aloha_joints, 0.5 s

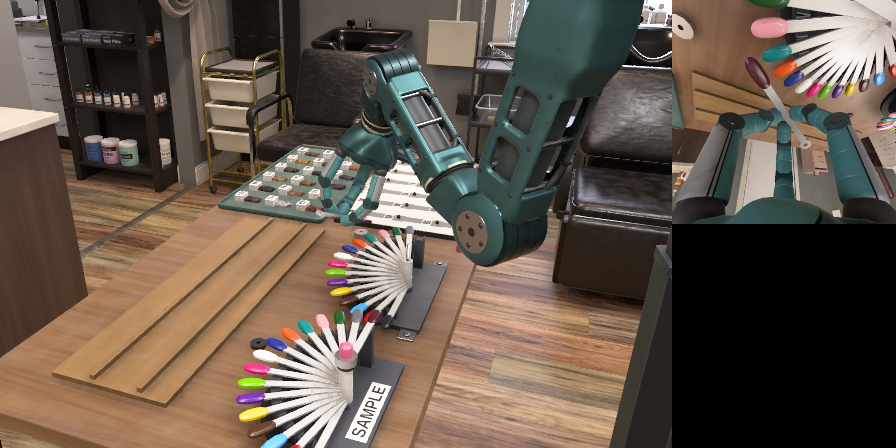R joints 48 8 122 -10 -99 -126, 363 -255 1005, 37 17 -91, 11 97 22, 8, tips 0 -11 150, 14 8 152, -9 5 150. Torso joints 790. Base. Camera 208 641 1401, 16 -90 -42, -98 -18 0
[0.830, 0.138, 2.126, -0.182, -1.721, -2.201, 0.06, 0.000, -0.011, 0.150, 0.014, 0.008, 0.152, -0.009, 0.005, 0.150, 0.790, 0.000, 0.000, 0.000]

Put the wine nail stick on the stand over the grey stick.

[0.817, 0.016, 2.319, -0.321, -1.759, -2.887, 0.00, 0.000, -0.009, 0.149, 0.005, 0.003, 0.147, -0.005, 0.003, 0.147, 0.790, 0.000, 0.000, 0.000]
